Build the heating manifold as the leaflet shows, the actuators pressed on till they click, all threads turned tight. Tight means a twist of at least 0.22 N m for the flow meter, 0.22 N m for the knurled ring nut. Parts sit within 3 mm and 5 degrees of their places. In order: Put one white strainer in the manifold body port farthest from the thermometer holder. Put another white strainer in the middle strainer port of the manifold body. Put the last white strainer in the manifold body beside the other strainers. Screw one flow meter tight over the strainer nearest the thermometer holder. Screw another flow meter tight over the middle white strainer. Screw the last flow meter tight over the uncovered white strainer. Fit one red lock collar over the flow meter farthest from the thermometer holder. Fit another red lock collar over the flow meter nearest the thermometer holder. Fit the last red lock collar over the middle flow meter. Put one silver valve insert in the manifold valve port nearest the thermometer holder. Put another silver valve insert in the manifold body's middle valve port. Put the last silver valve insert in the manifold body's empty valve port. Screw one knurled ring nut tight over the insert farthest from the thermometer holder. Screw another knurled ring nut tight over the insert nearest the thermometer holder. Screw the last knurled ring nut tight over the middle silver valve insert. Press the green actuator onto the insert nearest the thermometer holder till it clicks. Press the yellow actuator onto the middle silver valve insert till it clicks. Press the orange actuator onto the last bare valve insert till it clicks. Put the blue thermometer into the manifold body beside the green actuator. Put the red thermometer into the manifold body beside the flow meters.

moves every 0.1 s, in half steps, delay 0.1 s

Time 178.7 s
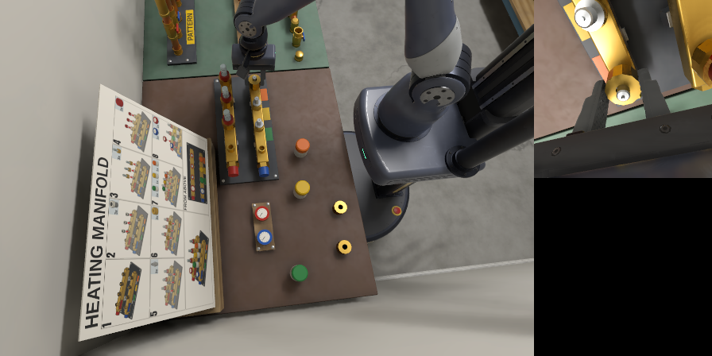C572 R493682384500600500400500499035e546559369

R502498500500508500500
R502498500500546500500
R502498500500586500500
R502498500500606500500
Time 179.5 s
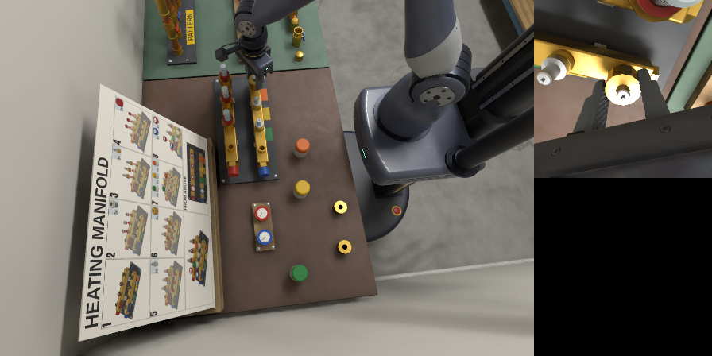C572 R493682384500600499457501590034e546559370

R502498500502608500500
R502498500502608500500
R502498500502608500500
R502498500502608498500
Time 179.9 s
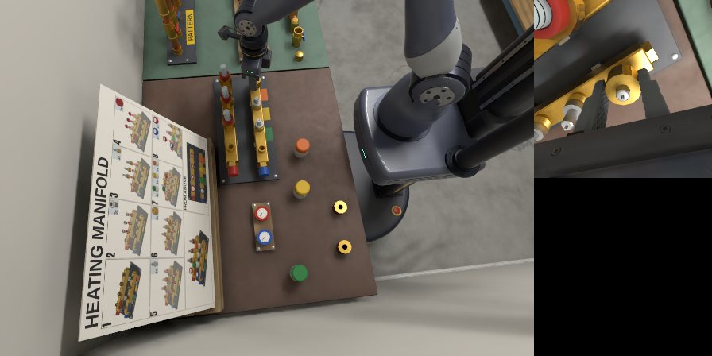C572 R493682384500600499536501593034e546559370

R502498500502608498500
R502498500502610498500
R502498500502608498500
R502498500502610498500
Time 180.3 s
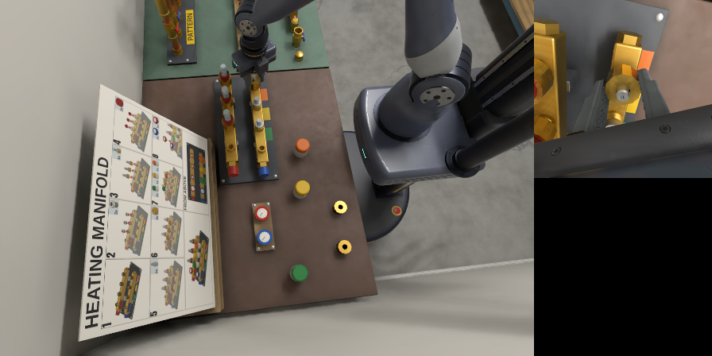C572 R493682384499600499592501538034e546559370

R502498500502608498500
R502498500502610496500
R502498500502610496500
R502498500500610498500
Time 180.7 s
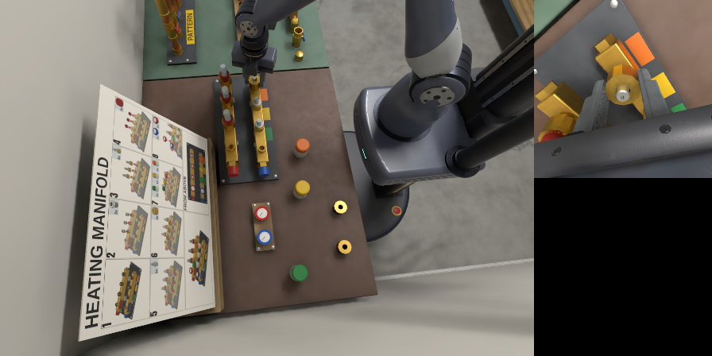C572 R493682384499600500592501460034e546559370

R502498500500610498500
R502498500500608498500
R502498500500608498500
R502498500500592498500
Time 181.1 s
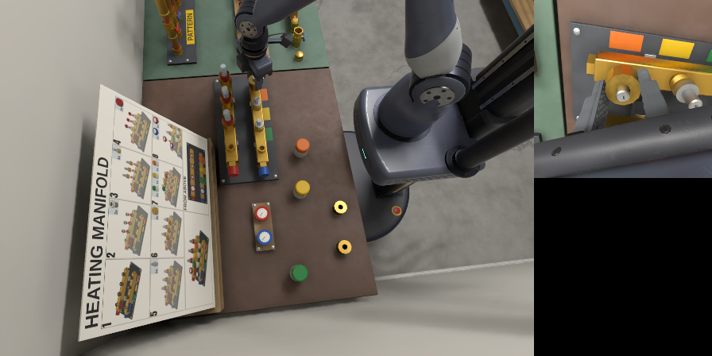C572 R493682384499600500534500406034e546559370

R502498500500572500500
R502498500500540500500
hold
R502498500500502500500
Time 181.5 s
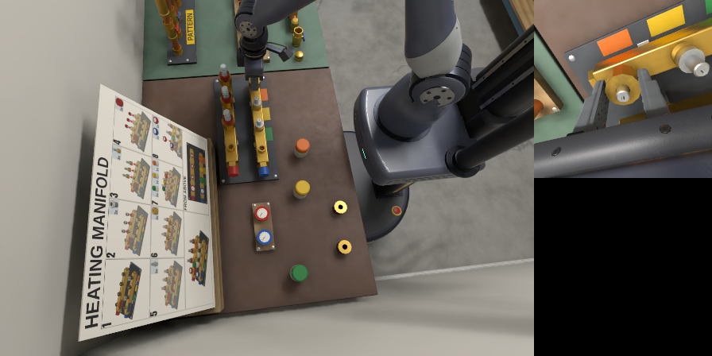C572 R493682384500600500501500400034e546559370

hold
R502498500500500500510
hold
hold
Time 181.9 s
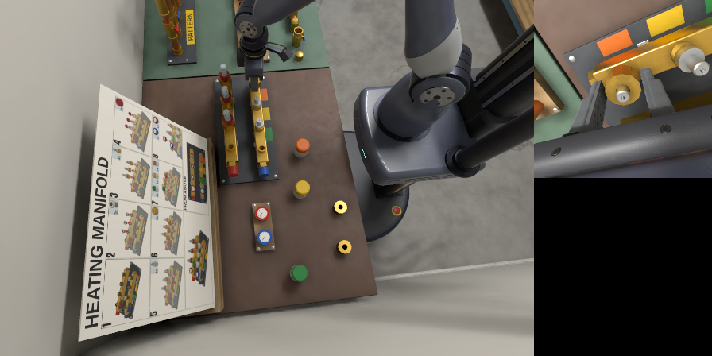C572 R493682384500600500501500400044e546559369

hold
R502500500500492500500
R502500500500456500500
R502500500498416500500
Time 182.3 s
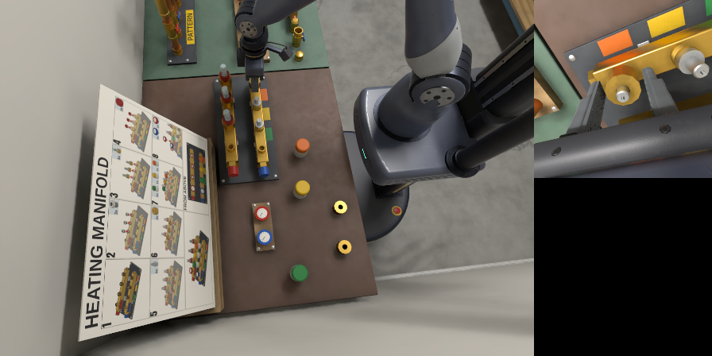C572 R494682383500600500515500401044e546559369

R500500500498396500500
R500498502500392500500
R502498500500392500500
R502498500500390500500
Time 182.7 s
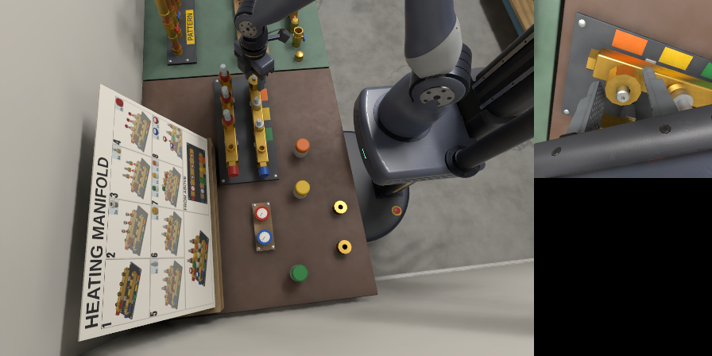C572 R494682384500600500581500442044e546559370

R502500500498392500500
R500500500498390500500
R500500500500392500500
R502498500500392500500
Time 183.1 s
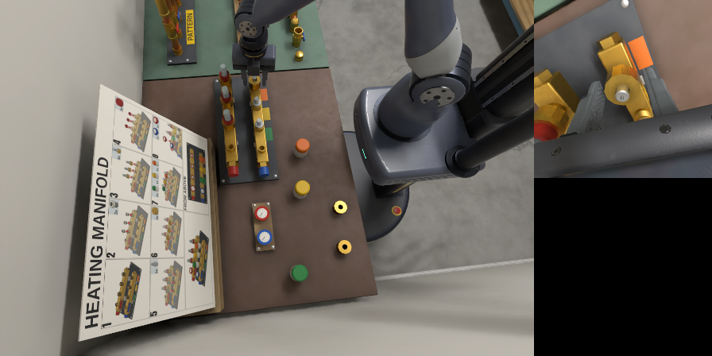C572 R493682383500600500598500518044e546559370

R502498500498392500500
R502498502498392500500
R500500502500390500500
R502500500500392500500
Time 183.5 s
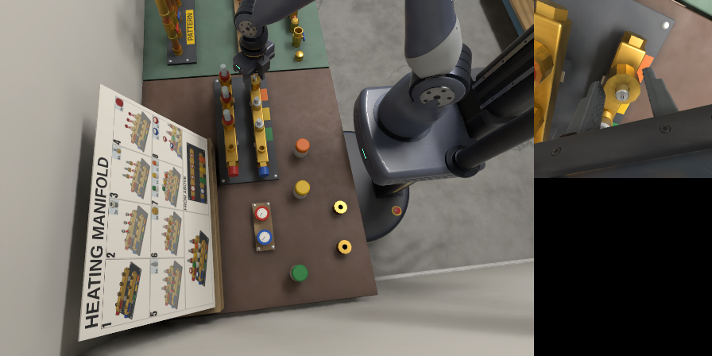C572 R494682384500600500555500584044e546559370

R502500500498390500500
R502498500498392500500
R500498500500392500500
R500498500500392500500
